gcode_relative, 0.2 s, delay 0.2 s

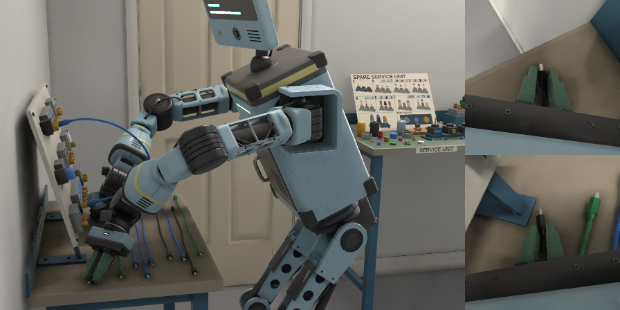R 603 -150 16, 33 -63 -70, -89 -46 0, 12. L 619 326 16, 47 53 -71, 75 -66 0, 18. Base. Camera 611 1815 674, -22 -95 -23, -97 22 1

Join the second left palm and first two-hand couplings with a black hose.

T1 G91 G1 X0.0 Y0.0 Z0.0 A0.0 B0.0 C0.0 S0.0
T2 G91 G1 X-6.0 Y-6.7 Z0.0 A0.1 B-0.1 C1.0 S8.8
